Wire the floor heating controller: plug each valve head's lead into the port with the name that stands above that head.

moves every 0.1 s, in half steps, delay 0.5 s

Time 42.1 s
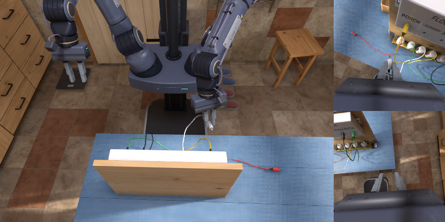C555 R416642385498594466400500505031e421585483 L528671353506594467402500482014e562584433

L492506454
L498500474498500501500
L500498490
L502498499
hold
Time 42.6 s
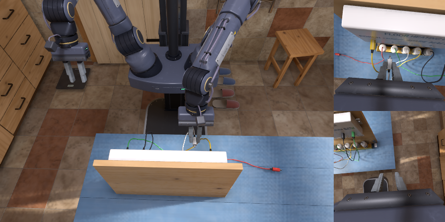C555 R416642385498594466400500505031e421585483 L516674336499594467400501505014e555590418

hold
hold
hold
hold
L502498496
L502496489
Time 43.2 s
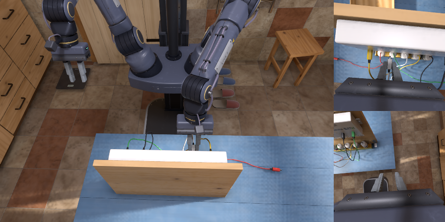C555 R416642385498594466400500505031e421585484 L515674332499594466400500505014e554592415

L501498487
L500500490
L500498490
L500498490
L501500487
L501500487
L501500484
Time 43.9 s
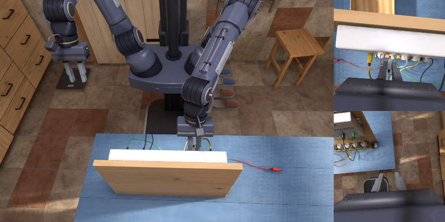C555 R416642385498594466400500505031e421585483 L515674329499594466400500504014e553593413

L502500482
L501500484
L501500484
L501500487
L501500492
